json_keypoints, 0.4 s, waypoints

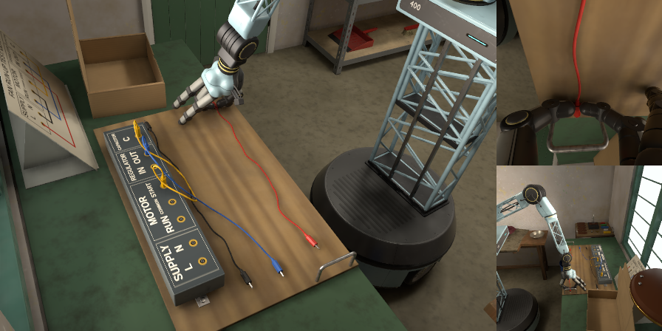R 683 -268 14, 7 -30 -95, 99 -6 9, 6, tips 0 -19 156, 30 115 164, 0 11 160, -30 111 168. Camera 1213 660 847, -42 -57 -71, -84 53 7
{"arm": {"points": [675.2, -231.9, 128.3, 670.1, -266.8, 12.9, 695.9, -268.5, 15.1], "thumb": [0.0, -18.6, 156.4], "index": [30.3, 114.8, 164.3], "middle": [0.0, 10.6, 159.8], "ring": [-30.3, 111.2, 167.8]}}

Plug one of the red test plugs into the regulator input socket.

{"arm": {"points": [675.7, -231.6, 136.6, 673.4, -266.9, 21.5, 693.2, -268.2, 23.3], "thumb": [0.0, -3.4, 148.5], "index": [30.3, 105.9, 170.1], "middle": [0.0, -13.5, 143.8], "ring": [-30.3, 101.3, 173.7]}}
